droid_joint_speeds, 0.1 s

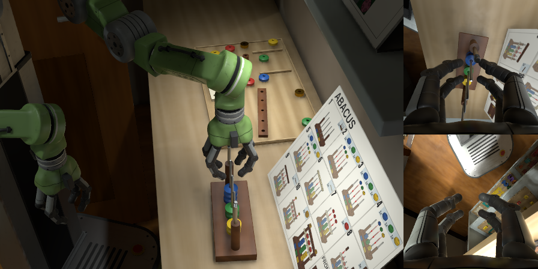R joints -8 -68 34 128 142 115 87, 168 -186 64, 0 0 -100, 46 89 0, 30, tips 18 -23 146, 18 23 147, -18 23 147, -18 -23 147. L joints -28 4 60 40 47 -130 -78, 508 -34 133, 1 0 -100, 89 45 0, 27, tips 19 22 146, 18 -21 146, -18 -21 146, -18 21 146. Torso joints 728. Base. Camera 721 -855 982, -24 71 -66, 96 29 -4

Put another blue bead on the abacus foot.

[-0.03, 0.00, 0.00, 0.00, -0.01, 0.01, 0.03, 0.76, 0.000, 0.000, 0.000, 0.000, 0.000, 0.000, 0.000, 0.000, 0.000, 0.000, 0.000, 0.000, 0.30, -0.41, 0.90, -0.10, 0.55, -0.75, 0.25, 0.71, 0.002, -0.017, 0.003, 0.000, 0.011, 0.003, 0.000, 0.019, 0.004, 0.000, -0.014, 0.004, 0.000, 0.000, 0.000, 0.00]
